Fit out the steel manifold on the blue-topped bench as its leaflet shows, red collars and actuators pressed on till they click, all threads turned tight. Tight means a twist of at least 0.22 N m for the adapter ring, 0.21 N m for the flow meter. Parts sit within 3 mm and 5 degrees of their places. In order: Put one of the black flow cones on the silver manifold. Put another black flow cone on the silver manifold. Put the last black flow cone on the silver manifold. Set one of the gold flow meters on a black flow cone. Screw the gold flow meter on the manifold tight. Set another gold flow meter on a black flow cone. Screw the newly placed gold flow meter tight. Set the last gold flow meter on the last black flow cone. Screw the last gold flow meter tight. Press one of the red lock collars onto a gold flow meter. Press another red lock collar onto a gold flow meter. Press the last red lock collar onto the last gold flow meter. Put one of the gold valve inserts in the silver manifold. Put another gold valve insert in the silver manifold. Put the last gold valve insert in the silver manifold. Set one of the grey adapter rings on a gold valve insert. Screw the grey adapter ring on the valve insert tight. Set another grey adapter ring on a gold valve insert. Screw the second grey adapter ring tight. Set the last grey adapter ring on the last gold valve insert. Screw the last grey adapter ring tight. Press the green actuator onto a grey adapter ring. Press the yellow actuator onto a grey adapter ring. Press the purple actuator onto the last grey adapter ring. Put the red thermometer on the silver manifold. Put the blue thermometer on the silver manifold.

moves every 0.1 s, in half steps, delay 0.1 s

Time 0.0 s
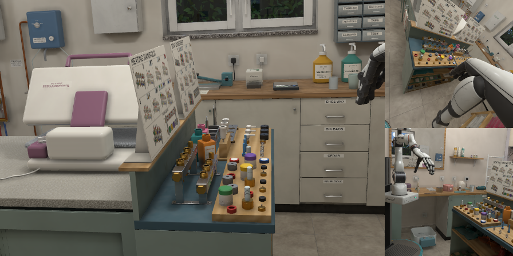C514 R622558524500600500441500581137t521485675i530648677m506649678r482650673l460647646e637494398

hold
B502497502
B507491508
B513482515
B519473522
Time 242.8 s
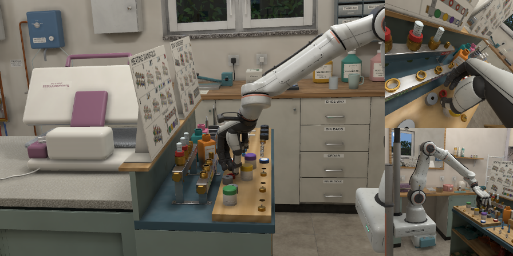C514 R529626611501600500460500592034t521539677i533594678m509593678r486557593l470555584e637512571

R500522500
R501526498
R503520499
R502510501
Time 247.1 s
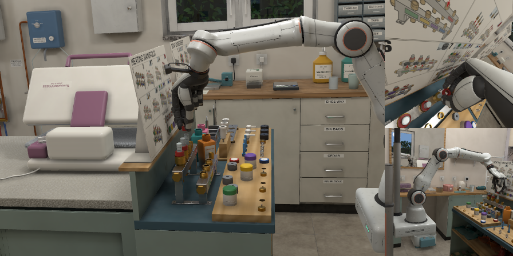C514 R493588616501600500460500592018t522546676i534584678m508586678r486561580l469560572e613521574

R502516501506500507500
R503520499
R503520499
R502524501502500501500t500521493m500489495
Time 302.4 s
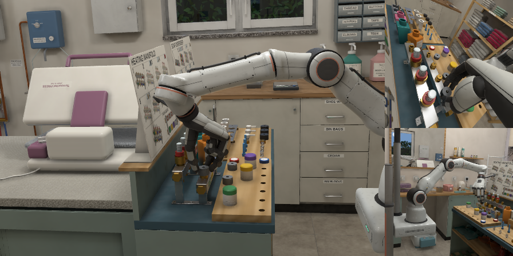C514 R505614583489599506575504566030t522542676i534592678m509593678r486561580l469560572e593536563

R504494502500406496500m500501500
R504492502500406496500
R501494503500404494500i500501500r500499501l500499501
R501496503502404494500t500499500r500497504l501497503
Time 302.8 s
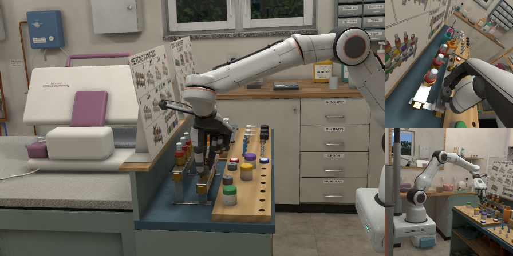C514 R505614583493600498513503599031t522541676i534593678m509594678r486561580l469559572e610523563

R504496502502404496500r500496505l501497504
R504494502501408498500t500498500r500498508l501497505
R503494503500412500500l501498504
R503494503500422504500r500501505l501500502
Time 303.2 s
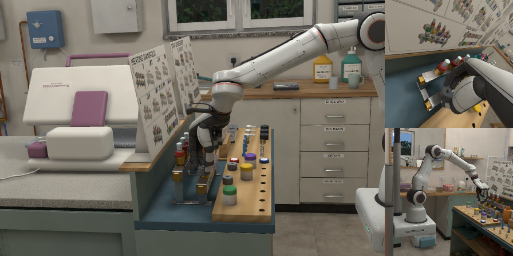C514 R506614583500600495445504584033t522540676i534594678m509594678r486557588l469555578e626515567

R503494503500452504500r500500503l501500502
R503494503500484504500r500500503l501500502
Rr500500503l500500502
R504498502499500502500r500500503l500500503
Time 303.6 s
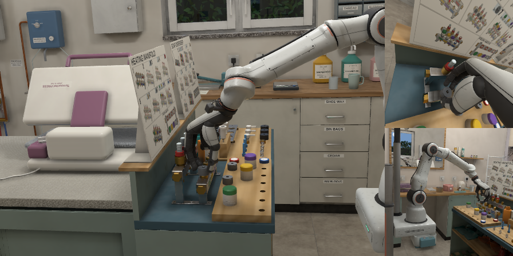C514 R506614583499600496428503570034t522539676i534594678m509594678r486557591l470555581e631514568

hold
Rl501500503
Rt500502500i500497500m500497500
R501498503500502500500i499498500m500499500
R502498501500508500500t501512497i499493498m500494498r500500497l500501498
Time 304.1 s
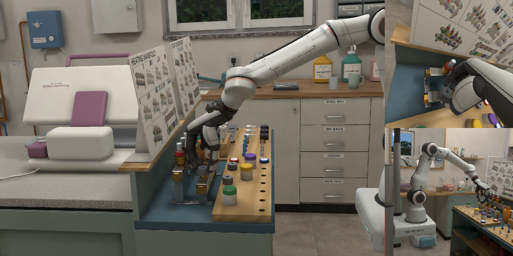C514 R506614583499600495429503570031t522541676i534592678m509593678r486557594l470555584e631513568

R503498499500538500500t502522494i498489497m500490496r500500496l501500496
R501498498500570500500r500500496l501501496
R500500500500586500500i498489497m500490497r500500496l501501496
R502500501499592502500r500500496l501501496
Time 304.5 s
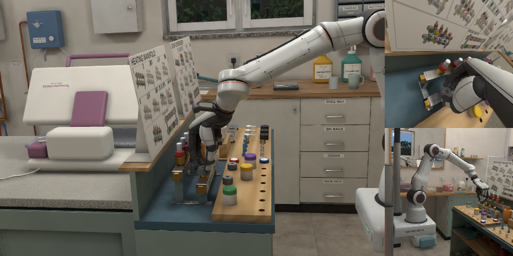C514 R506613583496600496466503594025t521544676i534590678m509591677r486557589l470556580e623516565

R503500499498594504500t502517495i499491497r500500496
R503500499498596504500t502515496i499492498m499492497r499501496l500501497
R503502499498596504500t502513496i499493498m499493497r499501496l500501497
R503502499500594504500t502512497r499501496l500501497
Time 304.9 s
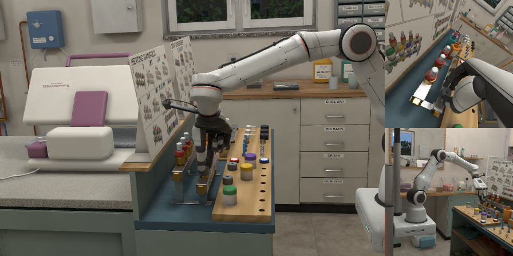C514 R505613583489599500537504593025t521544676i534590678m508591677r486558584l470558576e605526562

R503502499500594504500t502511497i499494498m500494498r500501497l500501497
R501502498499592502500m500495498r500502497
R501502498497584501500l500501498
R501502498497574501500r499502498l500501499
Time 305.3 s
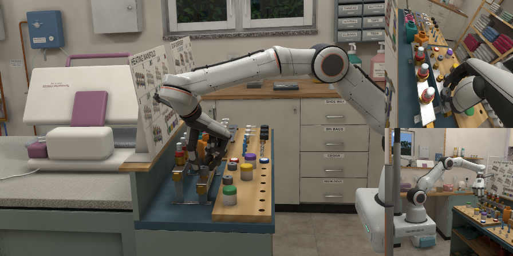C514 R505613584489599509587505549025t522544676i534590678m508591677r486559580l469559572e589540564

R500502500497546501500
hold
hold
Rt501512497i498493498m500493498r500501500
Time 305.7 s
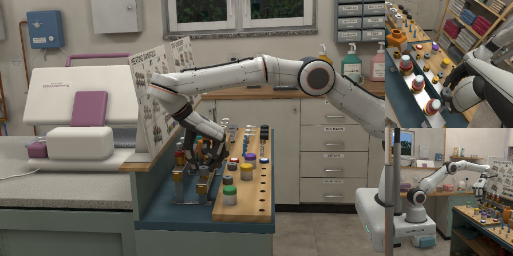C514 R505613584491599510595506530025t522544676i534590678m508591677r485560579l469560572e585545566

Rt501510498i499494499m500495499
R503500499t500503500i500498500m500498500
R503500499500492500500t500499500i500501500m500501500r500499500
R503500499501466498500t500499500m500501500
R504500502501436498500i500501500m500501500
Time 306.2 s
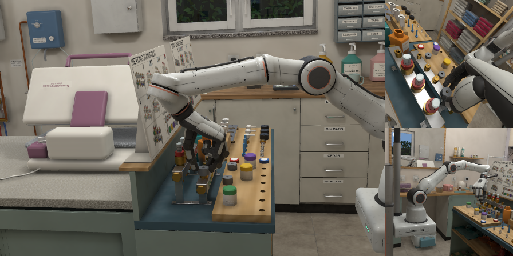C514 R505614584490599510593506536028t522543676i534591678m508592677r486560580l469560572e585545565

R504498502501418498500m500501500
R504494502499412497500
R504494502500408496500t500500499
R503494503500404494500i500500499
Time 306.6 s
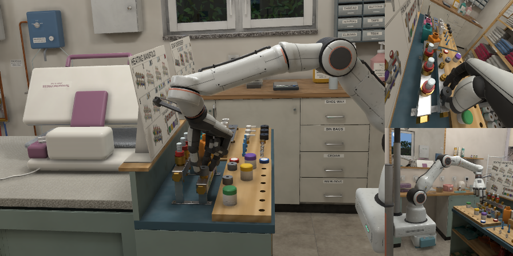C514 R505614583490600501548504588030t522542676i535592678m508593677r486560580l469560572e601529562

R502494501500402494500
R502494501502404496500m500498500
R503494503501406498500l499500500
R504496502501408498500
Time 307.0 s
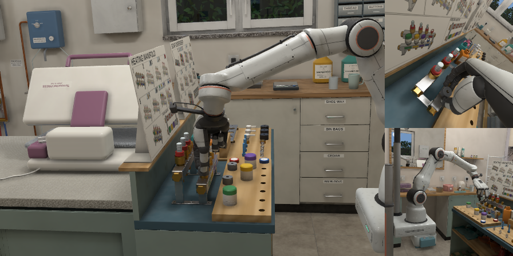C514 R506614583496600496485503599030t522542675i535592677m508593677r486560580l469560572e615520564

R502496501502410501500
R502494501501418503500m500499499
R503492503500452504500
hold
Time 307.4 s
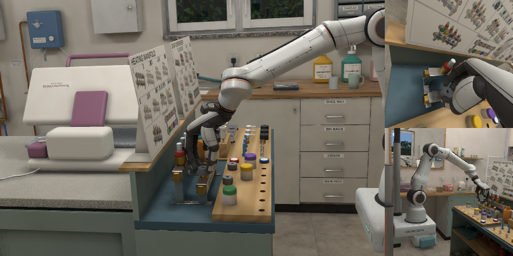C514 R506614583501600496429503570029t522542675i535592677m508592677r486560580l467559572e630514568

R502496501498498504500
hold
Rl501500500
Rt499499501i499499501m501502501r500497514l503496513
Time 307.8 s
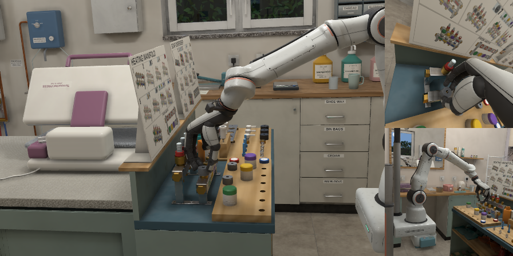C514 R506614583499600495428503570029t522542675i535592677m508592677r486560580l468560572e631513568

R502498501t499501501i499497501
R502498501500508500500
R502500501500538500500t500503499i499498499m500498499l500500502
R503500499500570500500t501513497i499493498m499493498r500501497l500501497
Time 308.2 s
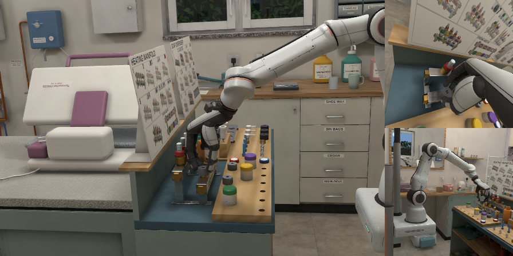C514 R506614584498600495438503578029t521542676i534591678m509594678r486557593l470555585e629514567

R501500498500586500500t503522493i498489496m499489496r500500496l501500496
R501500498499592502500r500500496l501501496
R503500499498596504500t503520494i498489497m500490497r500500496l501501496
R503500499498596504500t503517495i499490497m500491497r500501496
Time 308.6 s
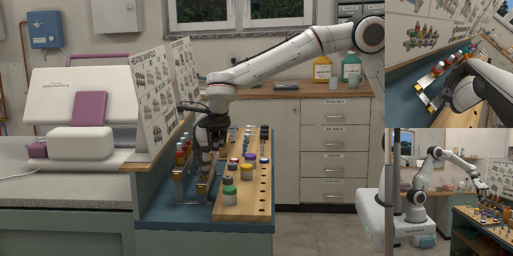C514 R506613583492600497501503600024t521545675i533589678m508591677r486557588l470557580e615520564

R503502499498596504500r500501496l500501497
R503502499500596504500t502515496i499491497m500492497r500501496l500501497
R501502498501594503500t502513497i498492498m500493498r500501496l500501497
R501502498499590502500i498493498m500494498r500501496l500501497
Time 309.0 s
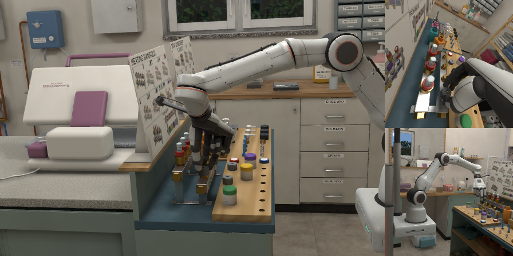C514 R505613583488599505567504574024t521545676i534589678m509591677r486558583l470558576e596533562

R500502500499584502500t502512497l500501497
R500504500497574501500t502510497i499494498m500495498r499502498
R500504500497544501500r499502498
R502502501497516501500t501509498i499495499
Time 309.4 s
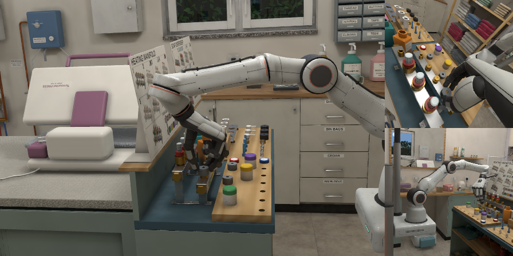C514 R505613584491599511595505532025t521544676i534589678m509591677r486560580l469559573e585545565

R502502501i499494499r500502499
Rt501511497
Rt501508498i499495499m500496499r500501499
Rt500503499i500499499m500499499r500499500
R502502501500492500500t500499500i500501500m500501500
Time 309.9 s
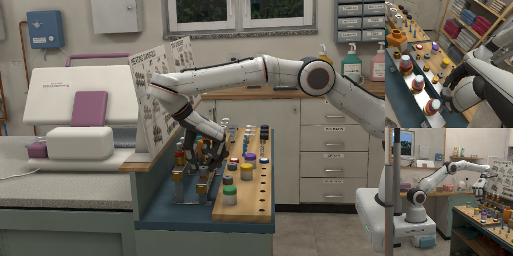C514 R505613584491599511595506530026t521544676i534590678m509591677r486561580l469559573e585545566

R502502501501464498500t500499500i500502500m500501500
R504500502501436498500t500498500i500502500m500502500
R504496500499420497500m500501500
R504494502499412497500
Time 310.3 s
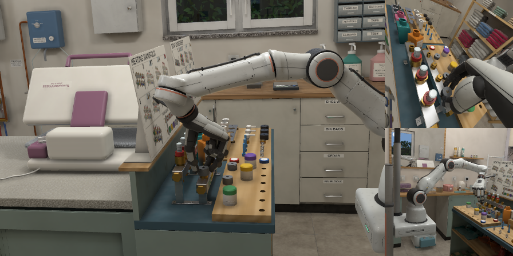C514 R505614584489599506575504566030t521541676i534592678m509593677r486560580l469559573e593536563

R504494502500406496500
R504494502500404494500
R502496501500402494500
R502496501502404496500m500499500
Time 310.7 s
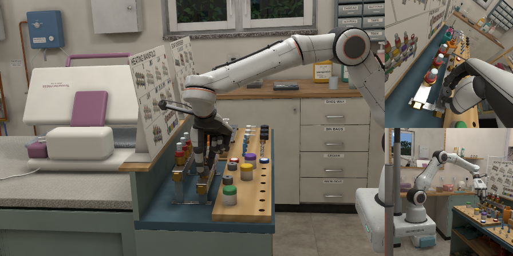C514 R505614583493600498512503599031t521541676i534592678m509594677r486560580l469559573e610523563

R504494502502406496500t500499500i500501500r500499502l500499502
R504494502501408498500
R501496503500410500500r500499503
R504496502501420503500l501500501
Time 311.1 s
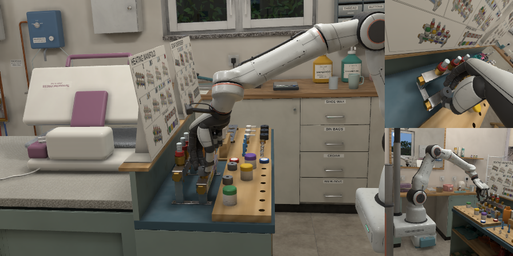C514 R506614583500600495445504584032t521540676i534593678m509593677r486559582l469558574e626515567

R503494503500452504500l501500501
R503494503500484504500
R502496501
R502498501499500502500r500500501l500499501
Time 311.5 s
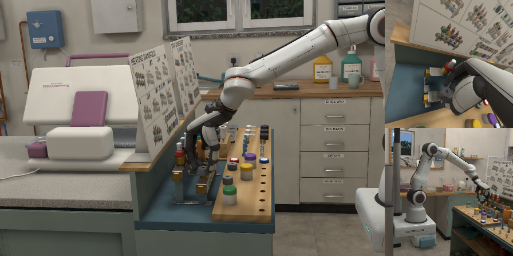C514 R506614583500600496428503570032t521540676i534593678m509593677r486559583l469558575e631514568

hold
hold
Rt500501501i499498500m500499501r500498510l501498509
R502498501500508500500t500503501i499496500m500497501
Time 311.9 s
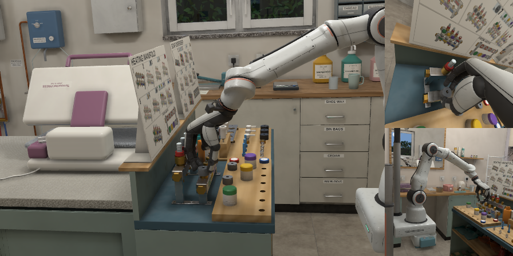C514 R506614583499600495428503570031t521540676i534593678m509593677r486558586l469556578e631513568

R503498499500538500500t501500500i499500500m500501500
R503500499500570500500t501506498i500497499m500498499r500501501l501501500
R501500498499586502500t502513496i499494498m500494497r500500496l501501496
R501500498499592502500t502520495i499490498m500490497
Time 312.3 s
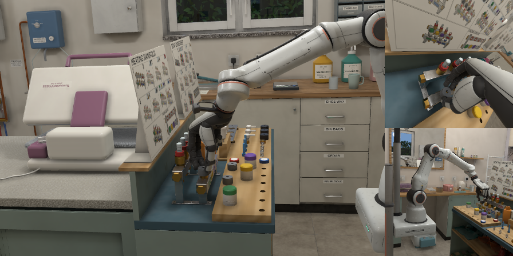C514 R506614583496600495465503594027t521543676i534590677m509592677r486557592l470556583e623516565

R503500499499596502500t502521494i498490497m500490496r500500496l501501496
R503502499498596504500r500500496l501501496
R503502499498596504500t502518495m499490497r500500496
R503502499500594504500t502516496i499492498m499491498r499501496l500501497
